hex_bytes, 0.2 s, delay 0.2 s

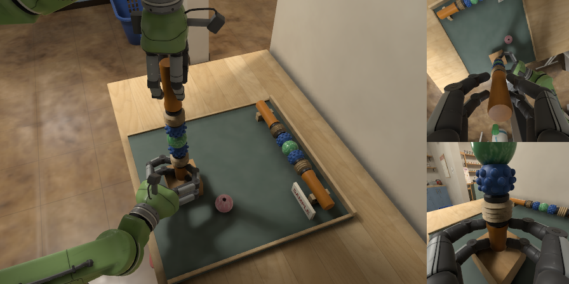R -67 643 473, 42 14 90, 91 0 -42, 28, tips 18 -22 129, 18 22 129, -18 20 129, -18 -20 129. L -71 388 467, 0 100 0, -5 0 -100, 28, tips 18 22 147, 18 -22 146, -18 -22 147, -18 22 146. Base. Camera 731, 1 76 65, 100 -1 0

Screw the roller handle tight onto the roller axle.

800800800800800800E4E8008008008008008008008008008008008008028037F98078167D0C87800800800800800800800800800800800800800800800
